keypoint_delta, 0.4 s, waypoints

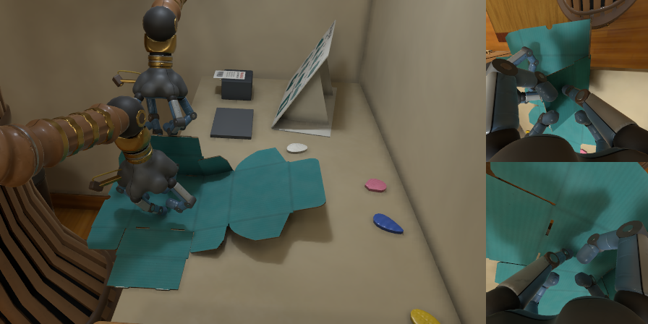R -173 672 847, 17 97 19, 36 -24 90, 10, tips 0 5 176, 34 0 132, 0 34 132, -34 0 132. L -192 563 996, -1 95 -32, -62 24 75, 14, tips 0 -1 178, 34 0 132, 0 -34 132, -34 0 132. Base. Camera 689, 2 53 85, 100 -3 0

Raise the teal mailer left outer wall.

R501507502489507472509495522t500473512i500500500m500500500r500500500 L481509604520490462524474461t500501501i500500500m500500500r500500499 B500500499
